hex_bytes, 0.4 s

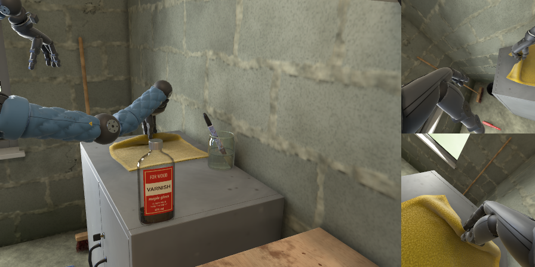R -199 400 1306, 1 100 -1, -50 1 86, 2, tips 16 34 125, 24 53 126, 6 52 126, -13 48 121. L -552 123 1226, 0 100 0, -31 0 -95, 96, tips 17 13 122, 29 -106 123, 6 -107 125, -18 -107 121. Camera 448, 1 29 96, 100 -2 0

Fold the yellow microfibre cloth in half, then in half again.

80542A816A917FB802FFF82C95A7427EC7387988007B37BF8008008007FD803800800800800000800800800800800800800800800800800800
